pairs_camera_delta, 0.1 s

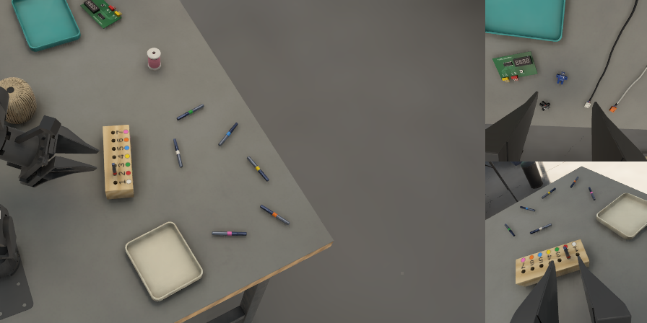R -267 -5 1093, 76 31 57, 0 88 -48, 32. L -343 -477 1312, -12 47 87, -36 -84 41, 75. Camera 1068, 9 -48 -87

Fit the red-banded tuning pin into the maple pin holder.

R: position x=-11 y=-14 z=-24 rotation rx=+0.2 ry=+0.4 rz=+0.0 grip=+6 | L: position x=+0 y=+0 z=+0
